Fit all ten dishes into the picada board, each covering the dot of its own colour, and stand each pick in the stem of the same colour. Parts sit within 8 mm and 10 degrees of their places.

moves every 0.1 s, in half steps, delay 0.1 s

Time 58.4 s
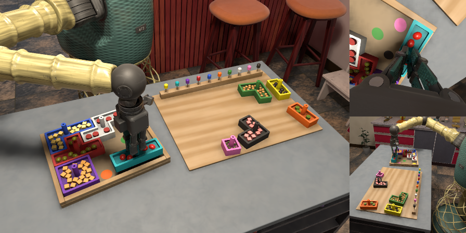C544 R473665392500600500565500424010e356599411

hold
hold
R501498502
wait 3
R501498502
R501502502499498498500
R501504502
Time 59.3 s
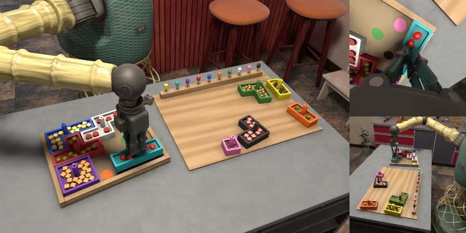C544 R473665392500600500565500424010e356599411

R501506502
R501506502
R501506502
R501506502
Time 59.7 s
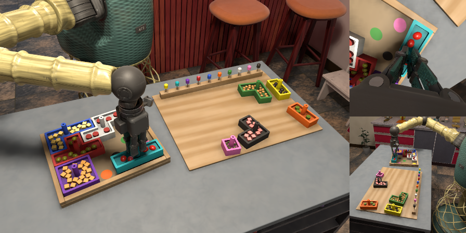C544 R474667392500600500565500424010e355599411

R503506501
R503506501
R503506501
R503506501
